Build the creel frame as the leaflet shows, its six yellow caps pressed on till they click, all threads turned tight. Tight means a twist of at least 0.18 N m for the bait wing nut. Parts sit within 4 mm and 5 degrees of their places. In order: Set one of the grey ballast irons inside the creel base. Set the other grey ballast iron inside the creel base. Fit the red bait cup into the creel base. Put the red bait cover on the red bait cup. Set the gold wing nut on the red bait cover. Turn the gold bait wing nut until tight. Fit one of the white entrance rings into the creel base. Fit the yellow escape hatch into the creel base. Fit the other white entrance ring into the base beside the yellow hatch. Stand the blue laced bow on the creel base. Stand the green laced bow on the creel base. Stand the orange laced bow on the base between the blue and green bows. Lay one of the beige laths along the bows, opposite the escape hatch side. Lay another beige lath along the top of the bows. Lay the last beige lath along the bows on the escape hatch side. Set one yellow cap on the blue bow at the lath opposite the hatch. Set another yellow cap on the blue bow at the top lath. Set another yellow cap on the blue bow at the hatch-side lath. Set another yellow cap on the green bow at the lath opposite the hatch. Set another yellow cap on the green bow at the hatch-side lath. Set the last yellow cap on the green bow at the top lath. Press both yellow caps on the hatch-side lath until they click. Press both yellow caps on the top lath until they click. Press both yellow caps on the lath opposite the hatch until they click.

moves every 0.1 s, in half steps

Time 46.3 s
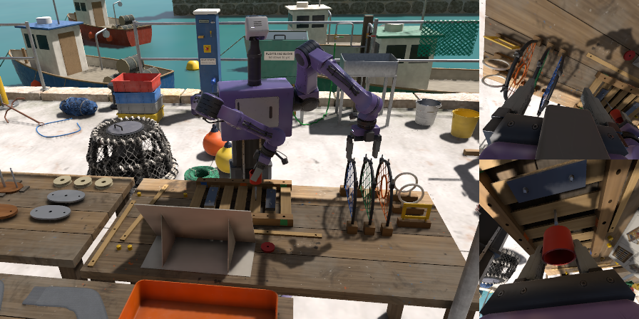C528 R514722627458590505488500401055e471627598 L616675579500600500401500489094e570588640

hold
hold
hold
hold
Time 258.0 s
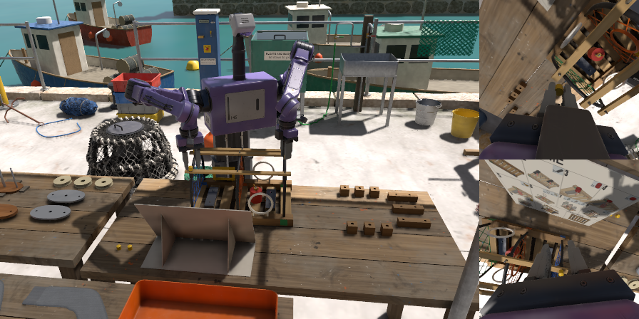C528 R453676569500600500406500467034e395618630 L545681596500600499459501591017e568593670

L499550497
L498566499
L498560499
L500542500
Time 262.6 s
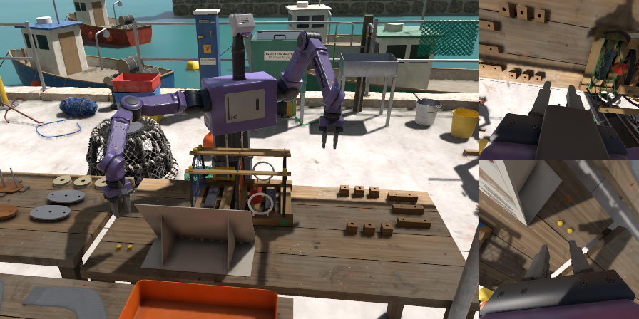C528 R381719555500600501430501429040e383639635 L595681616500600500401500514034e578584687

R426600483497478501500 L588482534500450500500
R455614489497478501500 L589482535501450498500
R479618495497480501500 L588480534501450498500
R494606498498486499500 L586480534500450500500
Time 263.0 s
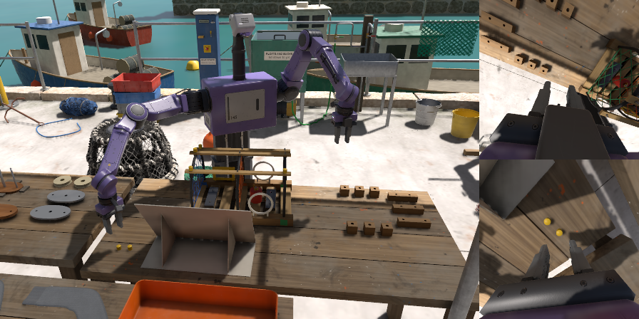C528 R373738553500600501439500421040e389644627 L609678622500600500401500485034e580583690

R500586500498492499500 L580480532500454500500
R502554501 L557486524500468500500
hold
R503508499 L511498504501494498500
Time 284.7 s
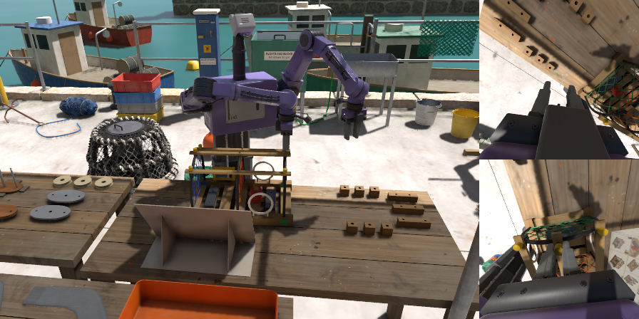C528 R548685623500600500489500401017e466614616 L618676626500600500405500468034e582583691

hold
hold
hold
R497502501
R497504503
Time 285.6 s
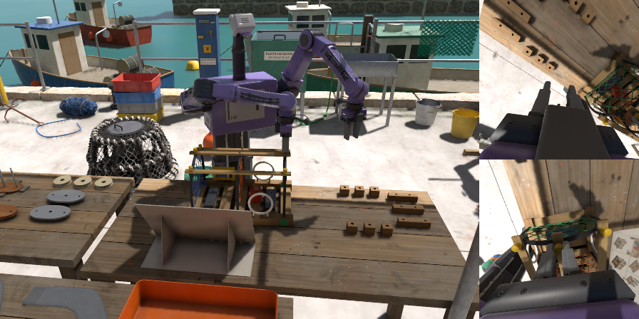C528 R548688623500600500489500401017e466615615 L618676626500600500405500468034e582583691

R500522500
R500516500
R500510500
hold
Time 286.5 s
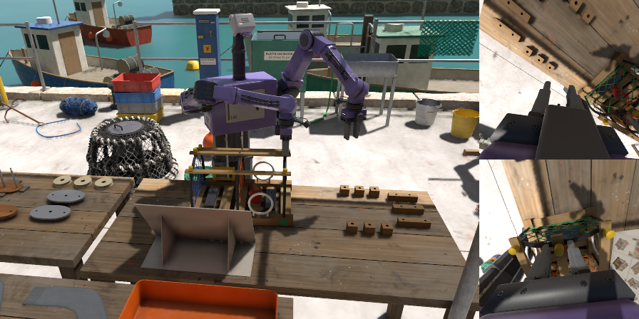C528 R548690623500600500489500401034e466617615 L618676626500600500405500468034e582583691

R500500500
R500494500
R499466502498502499500
R492436497498506499500
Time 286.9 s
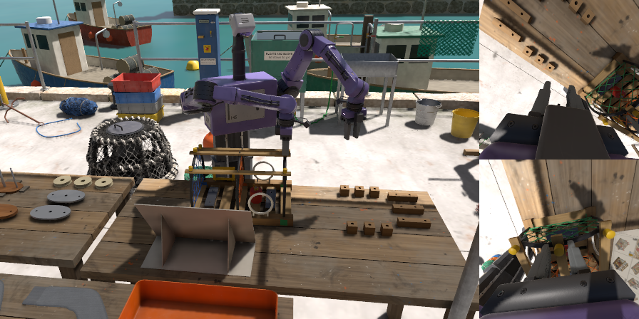C528 R548689623500600501489501401034e466617615 L618676626500600500405500468034e582583691

R465432479500518500500
R430448459500528500500
R399472444500536500500
R383486434500540500500
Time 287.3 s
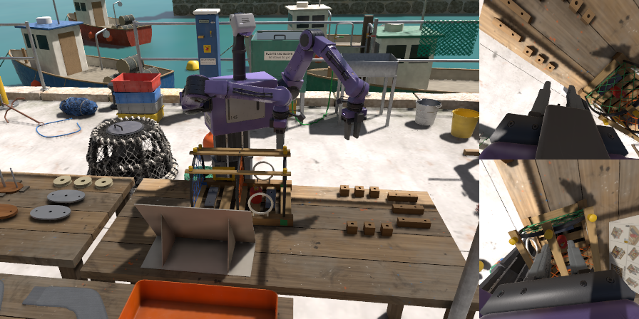C528 R539680618501600500476500403034e456612614 L619676626500600500405500468034e582583691

R377492432502540501500
R377494432501540503500
R379494433501540503500
R380494431499540502500
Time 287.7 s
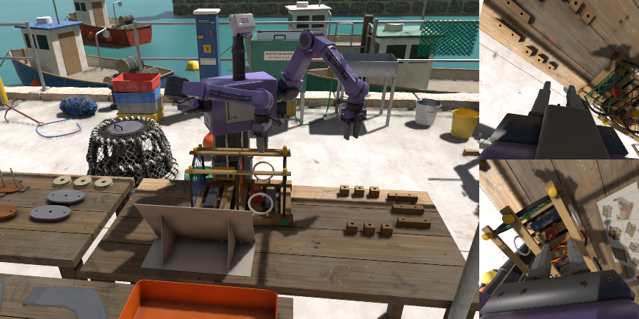C528 R520678607501600500455501411034e436612613 L618676626500600500405500468034e582583691

R380496431499540502500
R378496430499540502500
R377496432499540502500
R378494430499540502500
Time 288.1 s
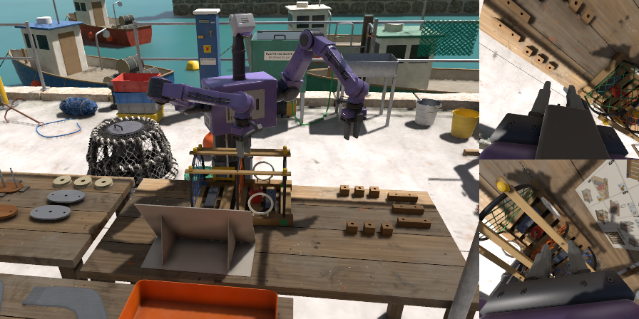C528 R500678595501600500436501423034e419613617 L618676626500600500405500468034e582583691

R379494433501540503500
R380494431501540503500
R378496430499540502500
R378496430499540502500
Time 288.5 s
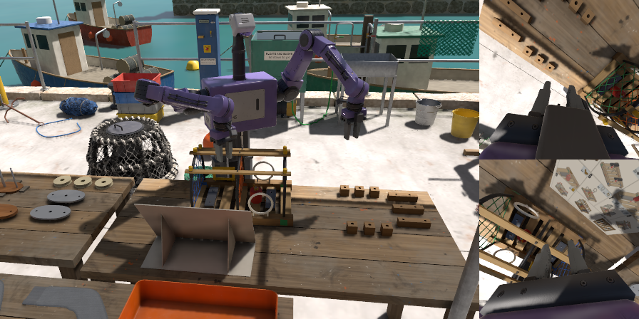C528 R481677584501600500420501440034e405617622 L618676626500600500405500468034e582583691

R378496430499538502500
R380494431499538502500
R389496436501536503500
R403496445499532502500
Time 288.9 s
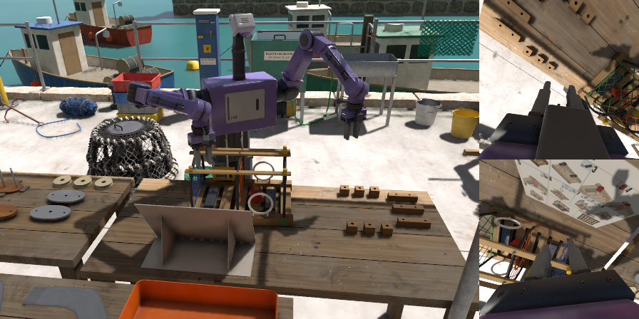C528 R461676573501600500409501458034e397621627 L618676626500600500405500468034e582583691

R435498463499522502500
R465498479
hold
hold
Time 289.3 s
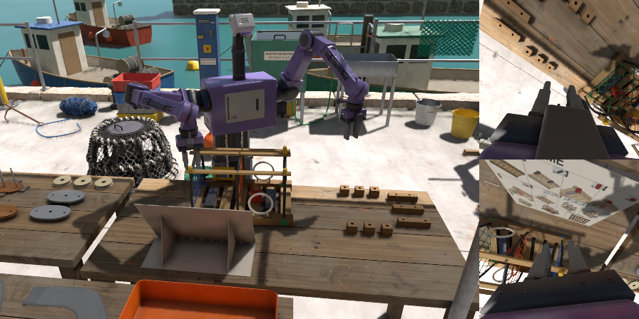C528 R453675568500600500406500467034e394622629 L618675626500600500405501468034e582583691

hold
hold
B500500497
B500500485
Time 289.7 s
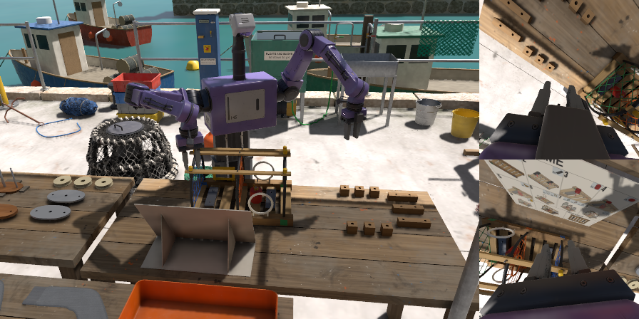C528 R453675568500600500406500467034e394622629 L618676625500600500405500468034e582583691

B500500468
R497500501 B500500450
R493502502 L494498498 B500500438
B500500429
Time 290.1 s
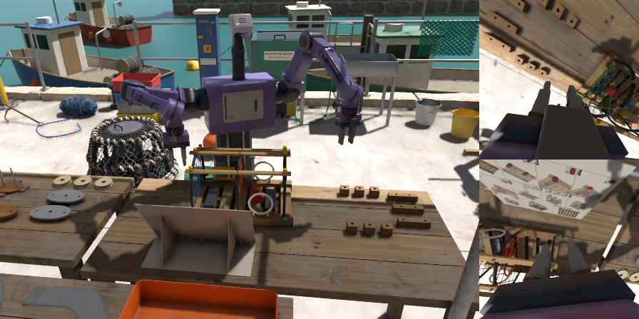C528 R436675575500600500402500479034e385622642 L607676611500600500402500480034e579583681

L495498497 B500500426
R498498502 B500500428
B500500435
R502498500 L504500502 B500500445
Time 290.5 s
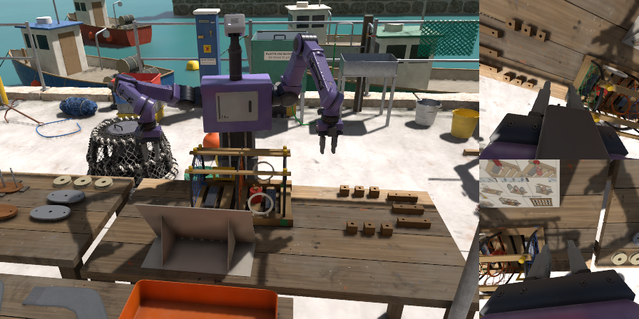C528 R408676590500600500400500499034e372622666 L584675591501600500400501500034e570583665

B500500459
B500500476
R504500498 L504502502 B497500491
R506498498 L506502502 B488500498
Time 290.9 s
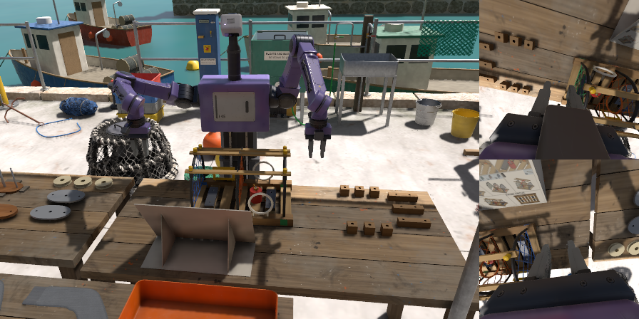C528 R398676597500600500400500507034e369622676 L573675584501600500400501508034e566583659

R506498500 B474500499
B459500496
B447500494
B439500492
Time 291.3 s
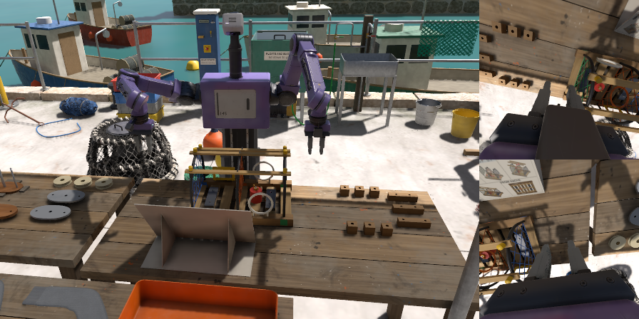C528 R400676611500600501400500508034e370622691 L574676597500600501400500509034e567583673

B436501492
B437501491
B442501493
B450500496
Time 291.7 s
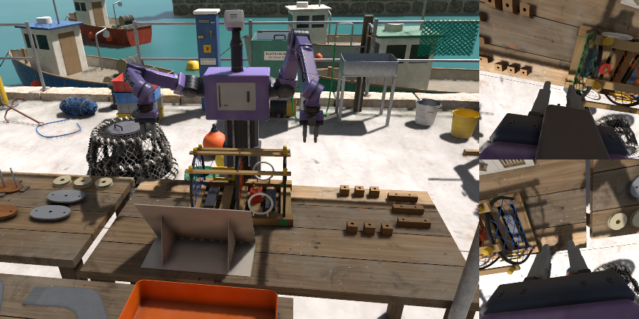C528 R399675641500600500401500510034e372622720 L573675622501600500401501511034e568583697

B462500497
B476500498
hold
hold
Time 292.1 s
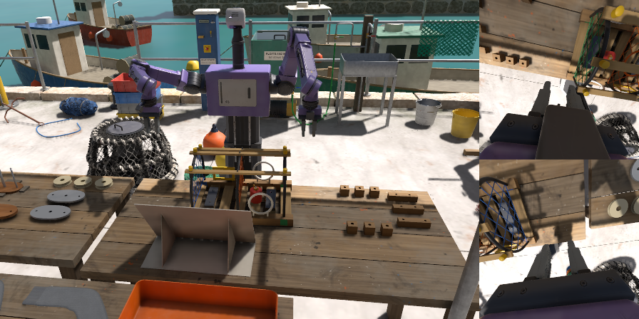C528 R400675653500600499401500511034e373622732 L574675634500600499401501512034e569583708

hold
hold
hold
hold
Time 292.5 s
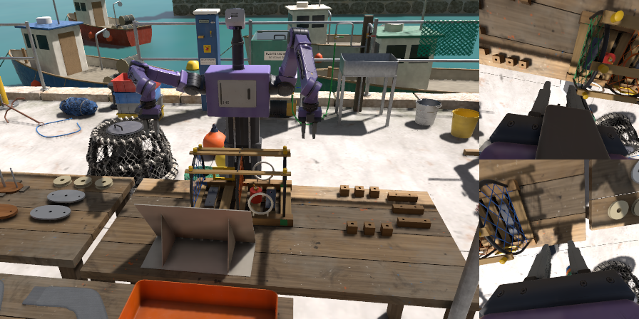C528 R399676651500600500401500511034e373622731 L573676631501600500401500512034e569583707

hold
hold
hold
hold
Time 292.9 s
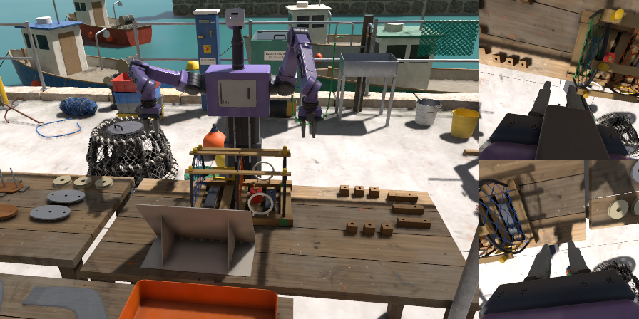C528 R399676651500600500401500511034e373622731 L574676632501600500401500512034e569583707

hold
hold
hold
R535508506 L476514519
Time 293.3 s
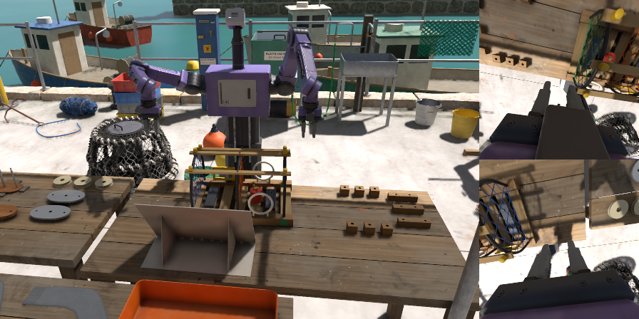C528 R399675652500600500401500511034e373622731 L574675632500600500401500512034e569583707

R572518510 L448528540
R605526518 L422540561
R617528523 L414544572
R623528524 L412546572
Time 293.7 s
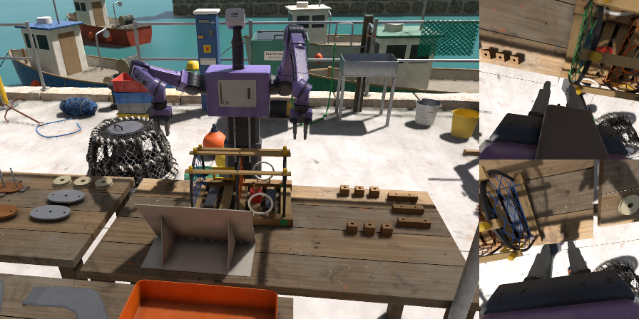C528 R413679654500600500401500511034e374621728 L563681640501600500401501512034e564581711

R627530522 L415548568500500502500
R627530520 L435550552
R627530520 L458548535
R625528520 L482536516
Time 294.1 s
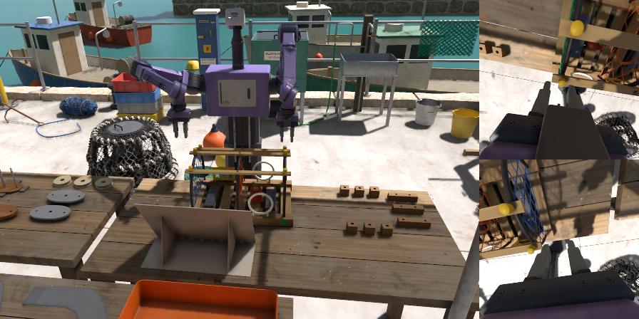C528 R433684657499600500401499511034e379619720 L552689649500600500401500512034e558580713

R619530521 L493520507
R592534516
R562540511
R529532507
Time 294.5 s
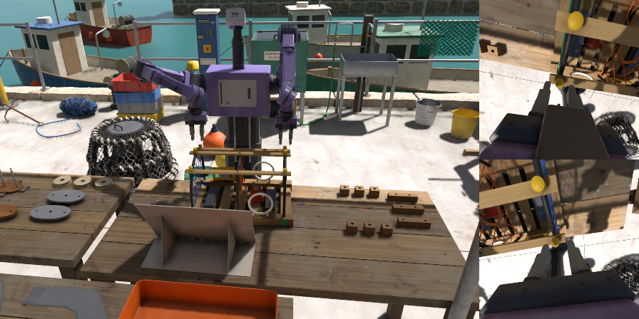C528 R450689660499600500401499511034e385618711 L551691650500600500401500512034e557580712

hold
R502506502
hold
hold
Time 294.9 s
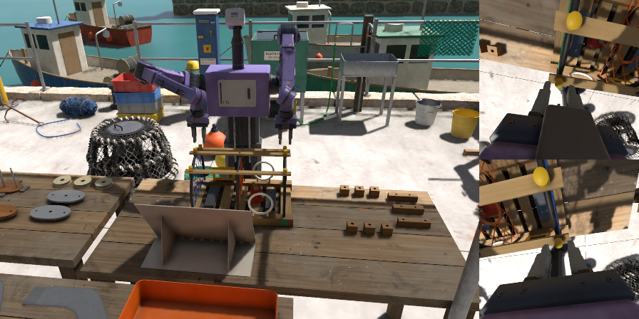C528 R451691660500600500401500511034e386619710 L551691650500600500401500512034e557580712

R500500500500500500466 L502500500500500500466
hold
hold
R500500500
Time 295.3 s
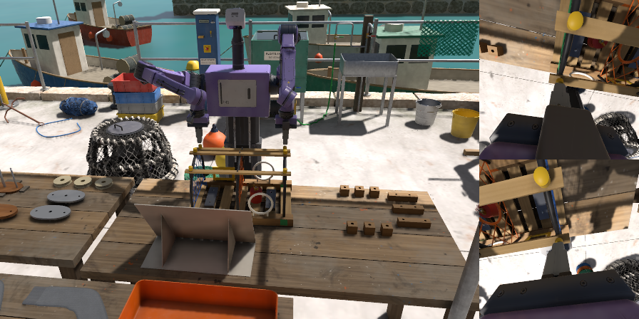C528 R451692660500600500401500511000e386619710 L551691650500600500401500512000e557580712

R500502500 L500502500
R504512498 L500512500
R504524498 L500526500
R504540498 L500540500
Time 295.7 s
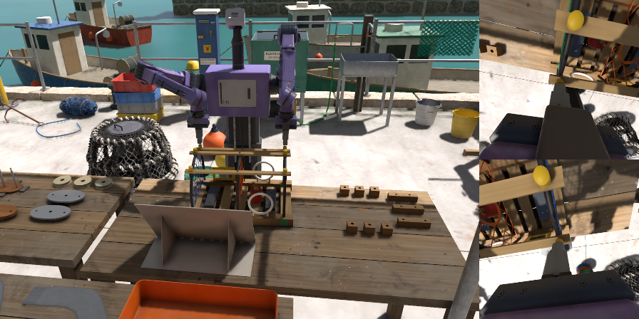C528 R451693660500600500401500511000e386619709 L551693650500600500401500512000e557581711

R502544498 L500546500
R500536500 L500536500
hold
hold
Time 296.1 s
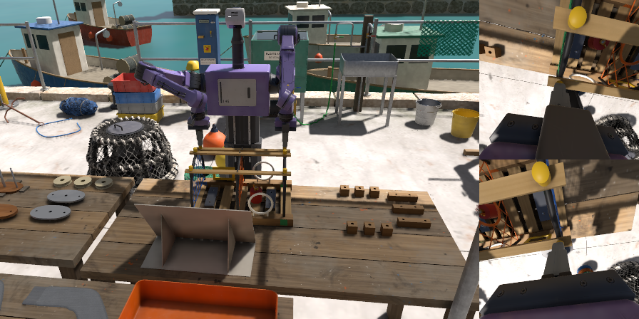C528 R452695660500600498401501511000e386620708 L550695650500600498401500512000e557582709

R500528498 L502528498
R500502498 L502504498
R497474494 L499474494
R496446468 L497448470
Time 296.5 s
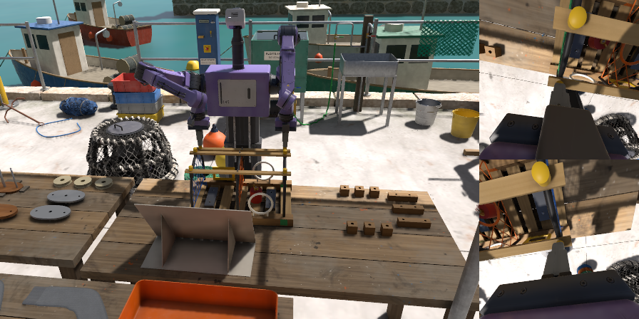C528 R452695660500600500401500511000e386620709 L551695650500600500401500512000e557582710

R493424440 L493426440
R490430415 L490430413
R488452395 L488452393
R489476381 L489478381
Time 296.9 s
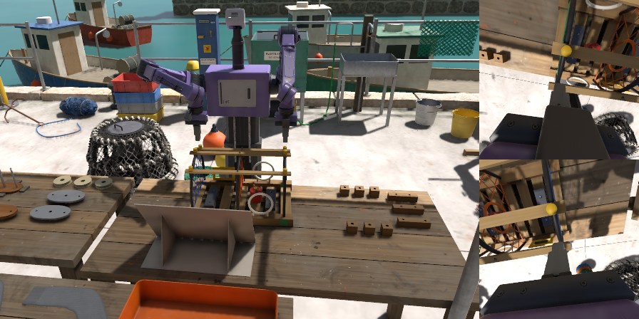C528 R450684649500600500401500511000e391616706 L549684638500600500401500512000e557583707

R489496385 L489496385
R493514418 L493514420
R496526460 L496526460
R497538492 L497538492
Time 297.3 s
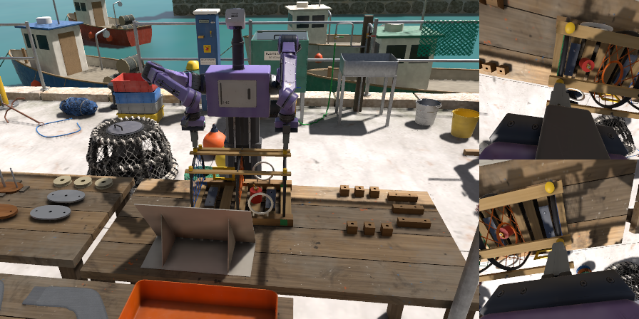C528 R449685633500600501401500511000e398618699 L548685623500600501401500512000e556589696

R498544504 L498542504
R498536502 L498536504
hold
hold
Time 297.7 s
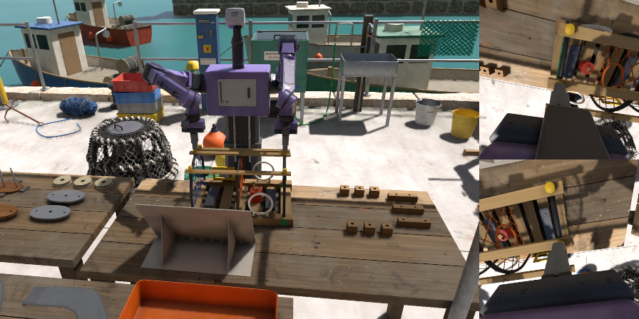C528 R449687633500600498401500511000e398619699 L547686623500600498401500512000e556590695

R500528500 L502528502
R500502500 L502504502
R499478494 L502478496
R496470460 L498472462
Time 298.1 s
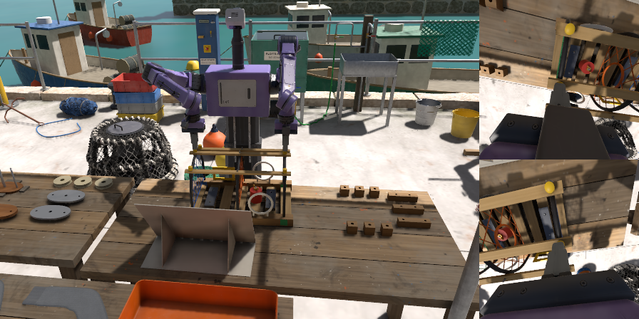C528 R449686633500600500401500511000e398619699 L548686623500600499401500512000e556590696

R491472422 L491472424
R488494397 L488496397
R489520383 L487522383
R489546386 L489546386
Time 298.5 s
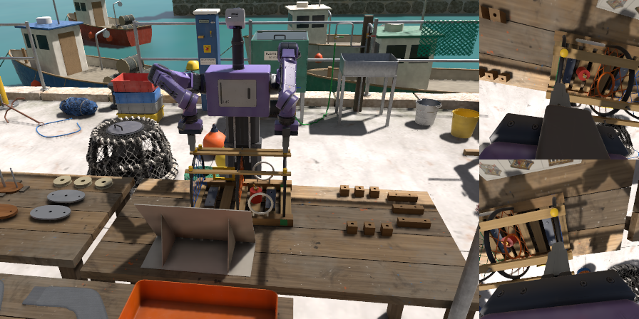C528 R447683619500600500401500511000e408621692 L546684609500600500401500512000e555599686

R491560402 L489560405
R493560440 L493558440
R497550472 L495550472
R497546494 L497546494
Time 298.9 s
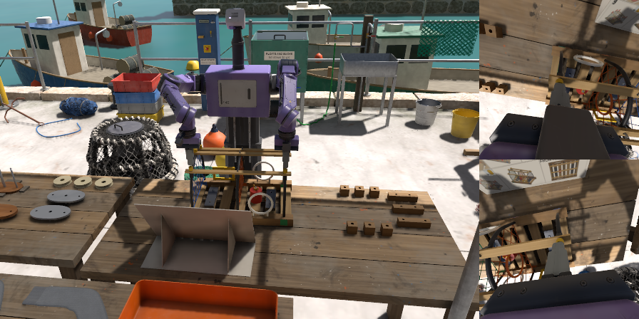C528 R446693606500600501401500511000e418629685 L545693596500600501401500512000e554613676

R498546502 L498544502
R500536500 L500536502
hold
hold
